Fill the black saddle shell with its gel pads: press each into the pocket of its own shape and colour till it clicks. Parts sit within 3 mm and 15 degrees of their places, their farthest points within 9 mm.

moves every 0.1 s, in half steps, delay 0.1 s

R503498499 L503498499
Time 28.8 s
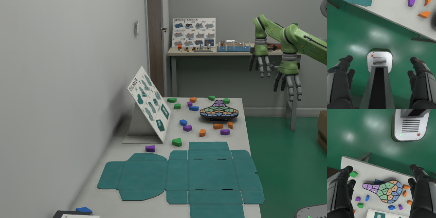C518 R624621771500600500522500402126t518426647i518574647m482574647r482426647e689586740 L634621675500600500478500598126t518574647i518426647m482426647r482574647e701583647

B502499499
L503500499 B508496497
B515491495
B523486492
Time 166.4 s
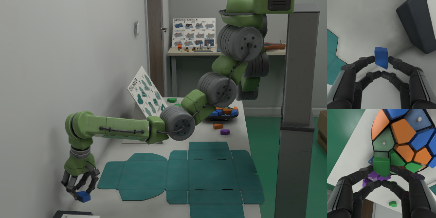C518 R574653764487598518420500440033t519476646i518525646m482507641r482493641e590617680 L430655538483597516429500429025t519520646i518479646m482493642r482506641e512604556

hold
hold
R502502501
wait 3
R506508501500500513500
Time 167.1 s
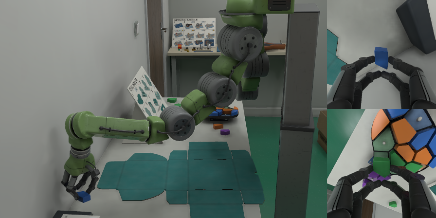C518 R574653764487598518420500440033t519476646i518525646m482507641r482493641e590617680 L430655538483597516429500429025t519520646i518479646m482493642r482506641e512604556

R512516502498500526500
R515518501497500532500
R513516500498500530500t500511497i500483495
R509512500500500521500t500504499i500494499m500499500r500501500
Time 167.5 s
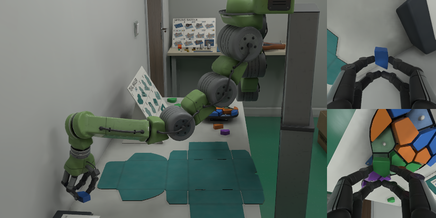C518 R576656764470594516421485440033t519476646i518525646m482507641r482493641e591618680 L430655538483597516429500429025t519520646i518479646m482493642r482506641e512604556

R504508500t500499500i500501500m500501500r500499500
Ri500501500
R500502500t500498500i500502500m500502500r500498500
Rt500498500i500503500m500503500r500497500
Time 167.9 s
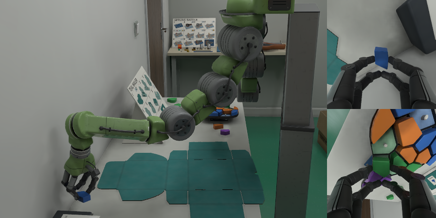C518 R576658764464592516422480440037t519473647i518526646m482508641r482492641e592619680 L430655538483597516429500429025t519520646i518479646m482493642r482506641e512604556

R500500500499500497500t500496500i500506501m500509502r500491502
R498490499500500487500t500495500i500508501m500515504r500485504
R494480499501500476500t500503500i500500501m500506505r500494505
R490482497502502470500t500511500i500491500m500496503r500504503
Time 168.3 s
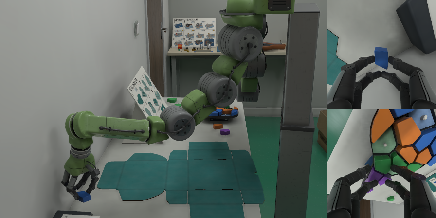C518 R576656764470594516421485440045t519469647i518530647m482518644r482482644e592618680 L430654538483597516429500429025t519520646i518479646m482493642r482506641e512604556

R491490500504502471500t500512500i500488500
R496496500503500481500t500512500i500488500m500496500r500504500
Rt500511500i500488500m500496500r500504500
R503502499t500505499i500493498m500493498r500507498
